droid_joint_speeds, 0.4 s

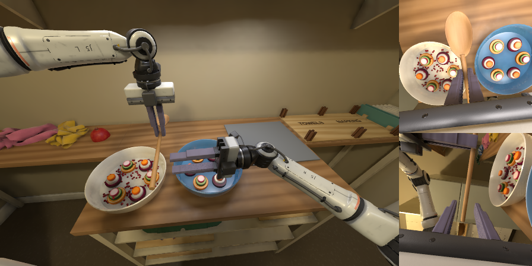R joints 58 23 -70 89 -34 52 7, 367 147 1044, -38 92 0, 0 0 -100, 42. L joints 123 44 -114 93 -67 90 66, 480 253 1050, 0 0 -100, 38 -92 0, 11. Torso joints 355. Base. Head 15 38. Camera 154 22 1337, 76 20 -61, 26 -97 0

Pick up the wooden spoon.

[0.02, -0.18, -0.07, -0.02, -0.06, -0.14, 0.04, 0.67, 0.00, 0.00, 0.00, 0.00, 0.00, 0.00, 0.00, 1.00, 0.000, 0.000, 0.000, 0.000, 0.00, 0.00]
